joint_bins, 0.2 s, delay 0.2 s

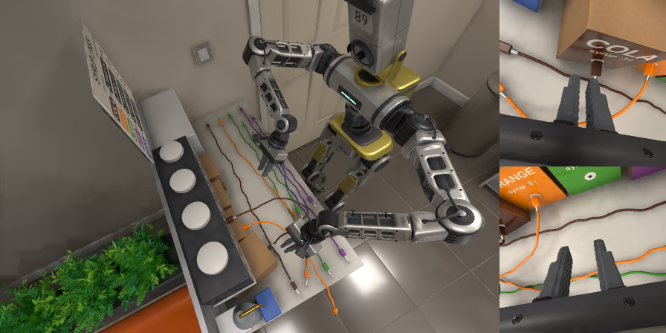R joints 114 16 -116 110 -114 60 -71, 479 6 1027, 58 13 -81, -2 -98 -18, 27. L joints 102 61 -115 102 72 -42 60, 552 285 974, 56 -15 -81, 10 -96 26, 9. Torso joints 445. Base. Camera 660 432 1821, -16 -50 -85, -88 47 -12

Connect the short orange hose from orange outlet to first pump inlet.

126 127 127 128 125 127 130 62 116 119 128 113 124 143 134 0 132 128 128 128
